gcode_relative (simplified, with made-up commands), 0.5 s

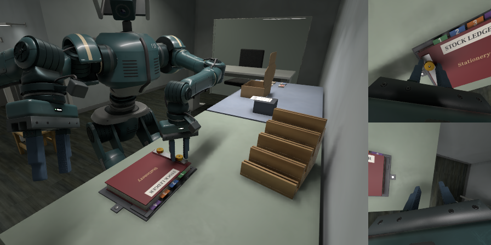R 467 -446 184, 40 -20 -90, 51 -77 39, 46. L 447 -107 55, 2 1 -100, -45 -89 -2, 32. Base. Camera 849 -502 410, -64 66 -39, 72 70 1

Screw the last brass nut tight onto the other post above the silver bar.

T2 G91 G1 X0.2 Y-0.3 Z0.3 A-0.3 B0.2 C36.2 S28.7
